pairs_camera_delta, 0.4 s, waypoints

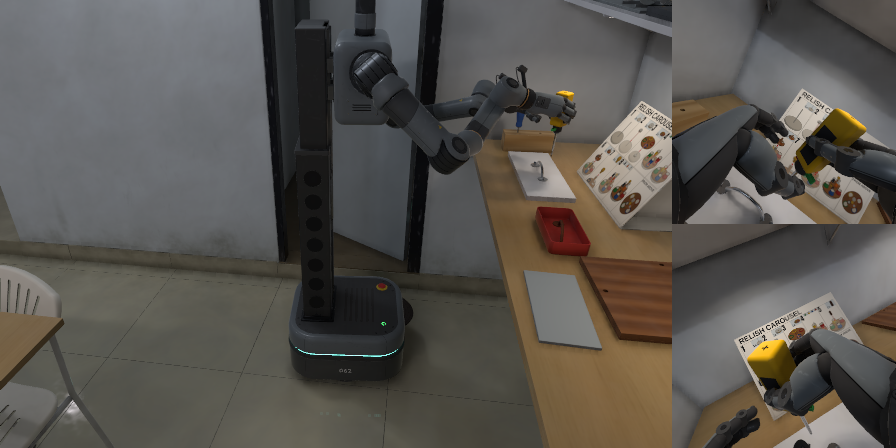R 730 -365 1594, 67 16 73, 68 29 -68, 36, tips 23 19 124, 26 71 125, 6 70 124, -14 68 121. L 701 -359 1658, 48 71 -52, -86 25 -45, 68, tips 17 -4 124, 27 -89 125, 6 -89 125, -13 -40 66. Base. Camera 702, -1 -88 -48

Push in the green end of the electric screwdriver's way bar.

R: position x=+1 y=+1 z=+0 rotation rx=+0.3 ry=+0.0 rz=+0.0 grip=-14 thumb thumb_x=+1 thumb_y=+30 thumb_z=-9 index index_x=-1 index_y=-17 index_z=-5 middle middle_x=+0 middle_y=-9 middle_z=-3 ring ring_x=+0 ring_y=-3 ring_z=-1 | L: position x=+2 y=-1 z=+1 rotation rx=-0.2 ry=+0.0 rz=+0.0 grip=+1 thumb thumb_x=+0 thumb_y=+0 thumb_z=+0 index index_x=+0 index_y=+0 index_z=+0 middle middle_x=+0 middle_y=+0 middle_z=+0 ring ring_x=+0 ring_y=+0 ring_z=-1 | base forward=+0 left=+0 turn_left=+0.0
